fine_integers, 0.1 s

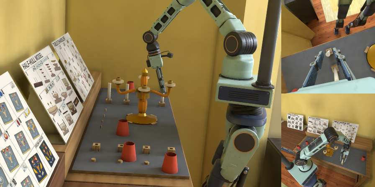R 402 -258 913, -29 -6 -95, -20 98 0, 40. Base. Camera 8 1759 1418, 24 -94 -26, -96 -26 6
40233,-25836,91300,2831,-28239,425,4035,0,0,0

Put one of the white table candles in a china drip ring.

40306,-25754,90817,2840,-28275,448,4035,-19,-6,0
